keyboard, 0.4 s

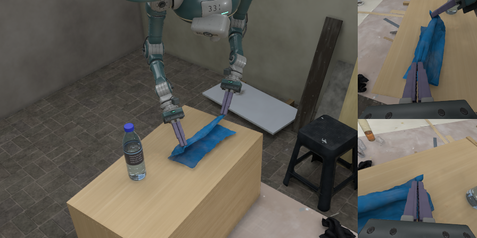R -66 1088 1310, 29 65 -71, -93 0 -38, 2. L 107 1075 1483, -33 64 -70, -91 0 42, 2. Camera 1549, -5 59 80, 100 8 0

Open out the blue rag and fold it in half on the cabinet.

R> d3 f4 s2 z2 L> d6 f2 s5 z2
